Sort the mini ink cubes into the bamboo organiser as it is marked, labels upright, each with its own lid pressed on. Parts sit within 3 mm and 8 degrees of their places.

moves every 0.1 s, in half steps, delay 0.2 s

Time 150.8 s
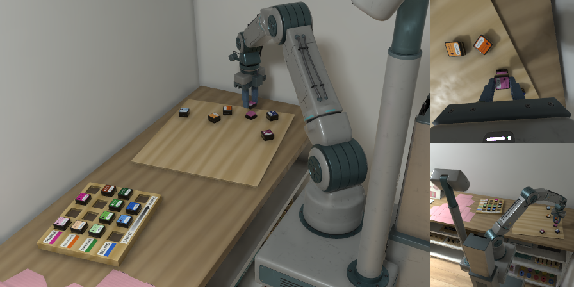C533 R516710631500600500573500568032e539611555

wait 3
R501508497
R503518497
R503526497
R502526499
R500522500
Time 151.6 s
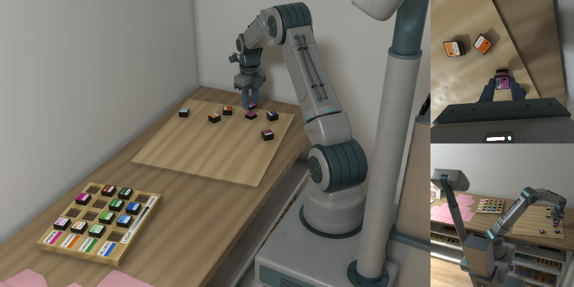C533 R516712630500600500573500568032e539611556

R500518500
R500516500
R500512500
R500506500
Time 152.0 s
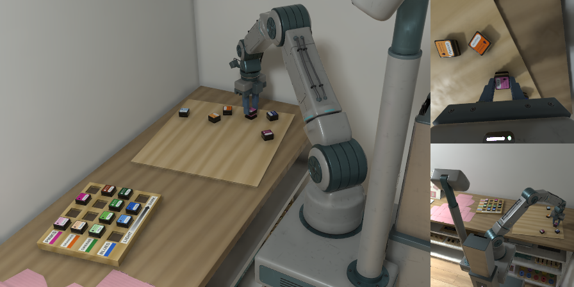C533 R517716630500600500573500568032e538613557

hold
hold
R500506500
R500512500
R500516500
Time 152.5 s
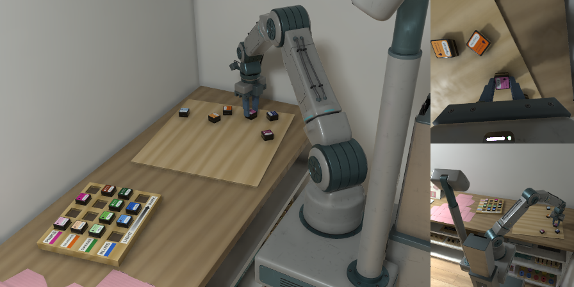C533 R517718630500600500573500568032e538614558

R500520500
R500522500
R500518500
R500510500
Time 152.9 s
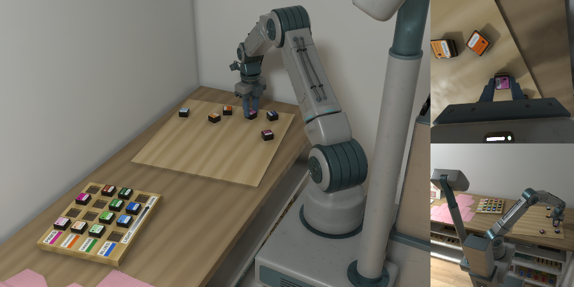C533 R517719630500600501573500568032e538614558

R499502498
R499488498
R499476498
R500466500
R500466500
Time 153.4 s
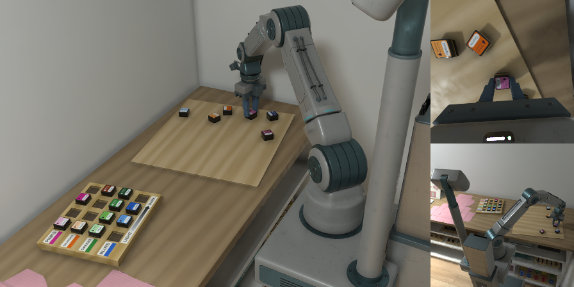C533 R517718630500600500573500568032e538614558

R500472500
R500480500e510492498
hold
hold
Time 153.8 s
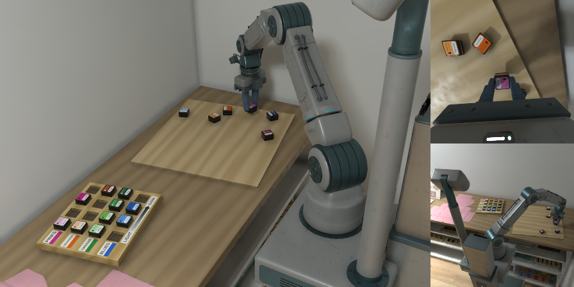C533 R517711630500600500573500568032e539611555

hold
R500500500
hold
R499498498500498500500
R495494493500496500500
R481488482500492500500
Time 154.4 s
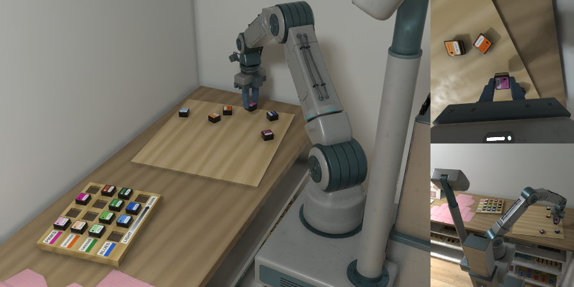C533 R517710630500600500573500568032e540610556

R459482461500482500500
R437480440500472500500
R420482421500464500500
R411486410500458500500
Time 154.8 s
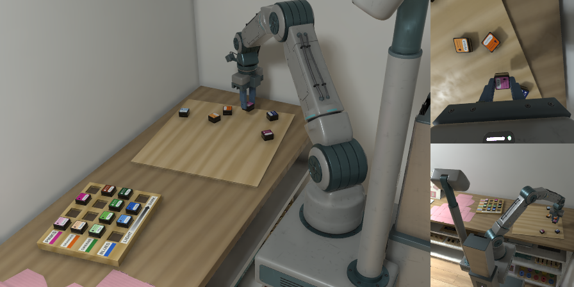C533 R513708626500600500569500573032e539608553

R407490407500456500500
R406496408498456501500
R406500410498458501500
R408500409500458500500
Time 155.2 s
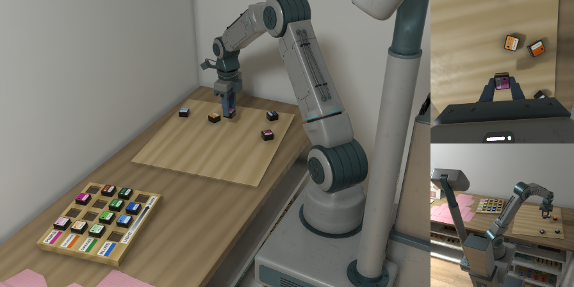C533 R495705609500600501545499589032e534601543

R407498407500456500500
R407500407500456500500
R408500409500458500500
R406500408500458500500
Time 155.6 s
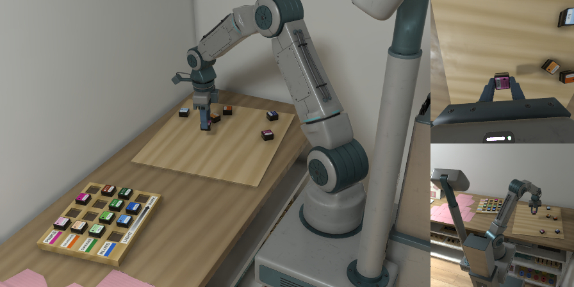C533 R476705589500600500516500599032e528599536

R406500408498456501500
R406500410498456501500
R408500409500458500500
R407500407500458500500
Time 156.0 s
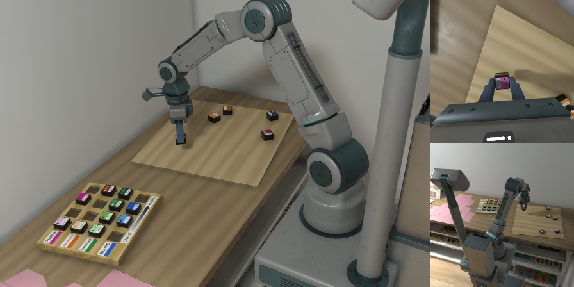C533 R457705570500600500484500599032e520599532

R407500407500458500500
R408500409500456500500
R406500408501456502500
R407500407500458500500
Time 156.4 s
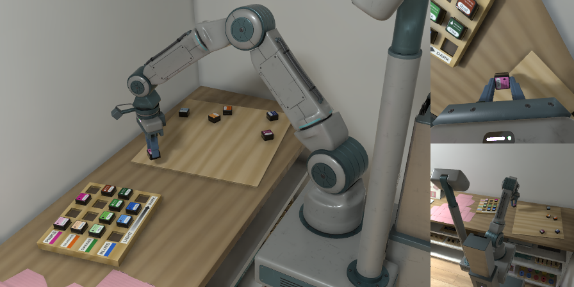C533 R440705554500600500459500591032e510603527

R407500407500458500500
R408502409500458500500
R406504410499456503500
R406508410499458503500
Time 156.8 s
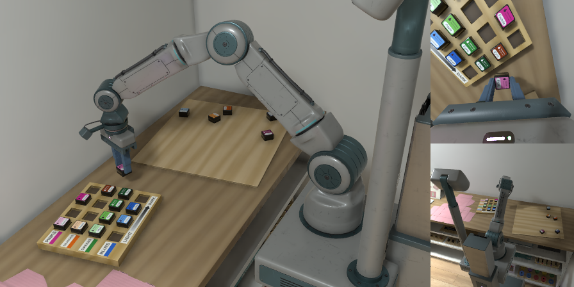C533 R419705532501600500430500571032e498610523

R409514411501458502500
R419518418500462500500
R438516437500470500500
R458512459501480502500
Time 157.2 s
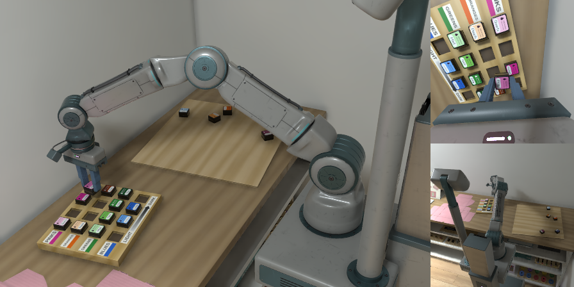C533 R399707513500600500411500547032e484623515

R480508480501490502500
R492504492
hold
hold
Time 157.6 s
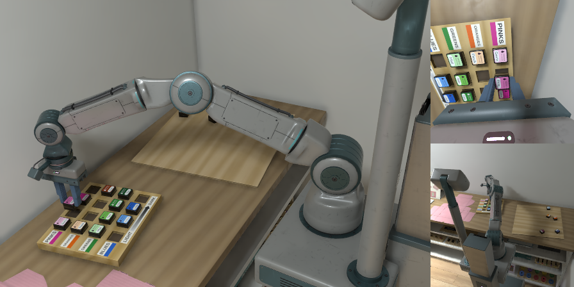C533 R390710503500600500405500532032e476633509

hold
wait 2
R502508499
R502518499
R500522500
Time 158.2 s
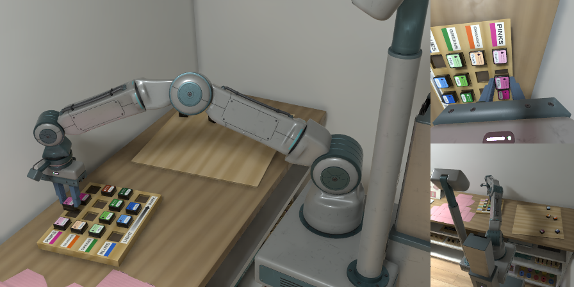C533 R390710503500600500405500532032e476634508

R500520500
R502518499
R502516499
R501512502
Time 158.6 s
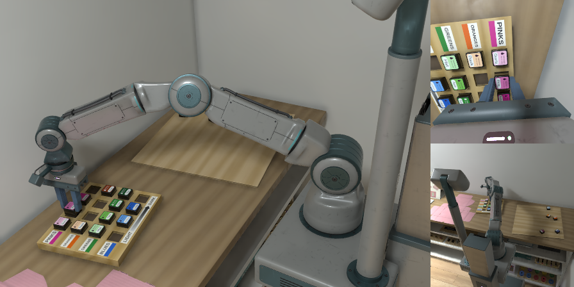C533 R390714503500600500405500532032e475635509

R500508500
R500504500
hold
hold
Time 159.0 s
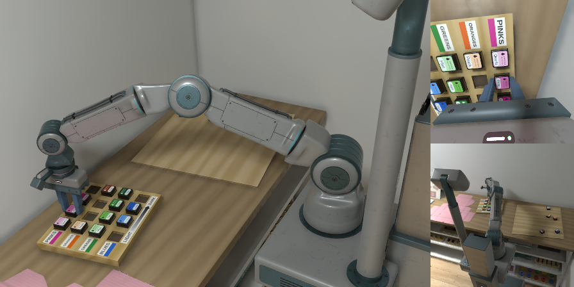C533 R390716503500600500405500532032e475636509

R500500500500500500510
R500500500500500500509
hold
hold
hold
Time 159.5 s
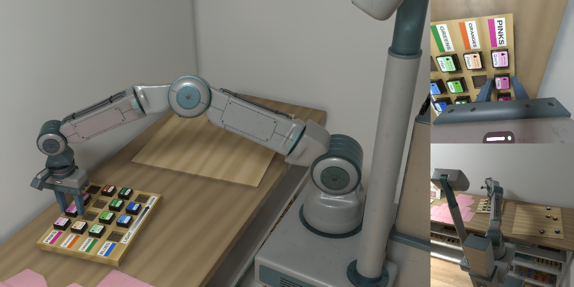C533 R390716503500600500405500532041e475636509

hold
R500488500
R501476502
R501464502
R502460506
R511460519500506500500
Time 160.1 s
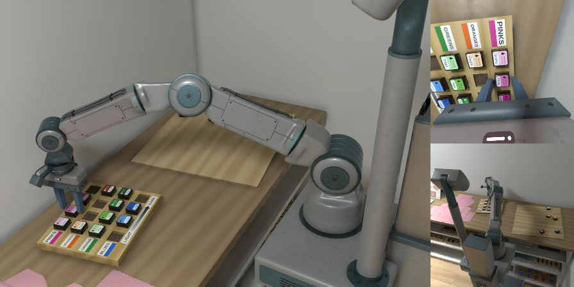C533 R390713503500600500405500532041e475635509

R521466539498514501500
R537478569498522501500
R547490593498528501505e541464559
R554496605496532500500
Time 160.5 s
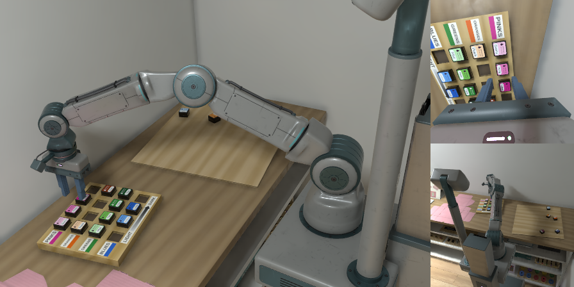C533 R393706509499600500407500538041e478630511

R556498609496534502500
R557500611496536502500
R557500611498534501500
R556500613498534501500
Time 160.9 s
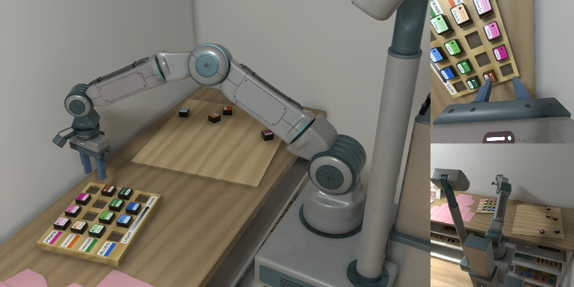C533 R404705530498600498419500558046e488623523

R555500611499534503500
R557500611497534503500
R557500611497534503500
R557498611499536503500
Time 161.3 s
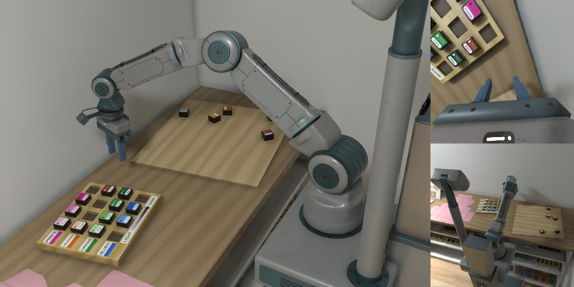C533 R415705554496600497435500576046e497618532

R557500611499536503500
R555500611499534503500
R556500613499534503500
R555498611499534503500
